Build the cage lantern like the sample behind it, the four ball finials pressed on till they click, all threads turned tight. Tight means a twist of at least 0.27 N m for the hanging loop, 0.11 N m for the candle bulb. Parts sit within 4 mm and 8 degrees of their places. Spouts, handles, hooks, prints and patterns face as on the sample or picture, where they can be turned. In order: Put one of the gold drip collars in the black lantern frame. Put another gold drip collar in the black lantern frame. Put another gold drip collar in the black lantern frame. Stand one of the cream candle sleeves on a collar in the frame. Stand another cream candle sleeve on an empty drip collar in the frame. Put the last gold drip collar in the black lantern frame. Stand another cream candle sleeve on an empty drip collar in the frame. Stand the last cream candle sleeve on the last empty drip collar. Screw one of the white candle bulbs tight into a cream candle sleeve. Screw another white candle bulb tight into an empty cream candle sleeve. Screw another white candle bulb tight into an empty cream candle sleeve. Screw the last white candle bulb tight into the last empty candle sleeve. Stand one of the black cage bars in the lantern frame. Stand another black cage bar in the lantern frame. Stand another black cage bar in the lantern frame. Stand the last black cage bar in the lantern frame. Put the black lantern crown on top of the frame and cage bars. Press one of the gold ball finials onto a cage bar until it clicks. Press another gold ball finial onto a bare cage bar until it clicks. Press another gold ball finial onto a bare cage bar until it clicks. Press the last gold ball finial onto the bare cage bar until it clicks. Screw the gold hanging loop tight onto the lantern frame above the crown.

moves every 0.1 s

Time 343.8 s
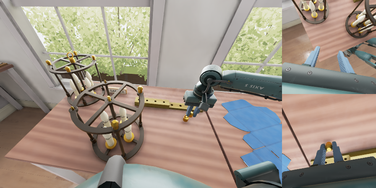C541 R561603326500600500401500513020e622544284 L375548307529591531573500432051e368531224

R455469514500500500500e471487538
R455469513e468486536
R455469513e465487534 Le500498500
R455469513
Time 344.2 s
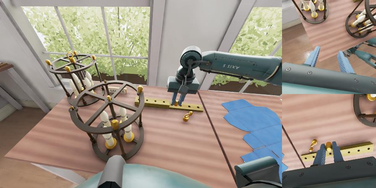C541 R541590332500600500401500513020e608538300 L375548307529591531573500432051e368531223

R455470512
R454469512
R454469511
R455470510
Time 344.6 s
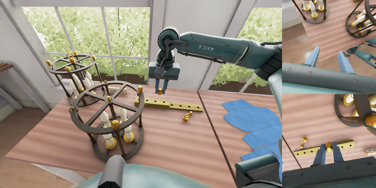C541 R524578336499600499401499513020e591532311 L375548307529591531573500432051e368531223

R455470510
R453471510e453481511
R452472508e451480507
R450474507501500500500
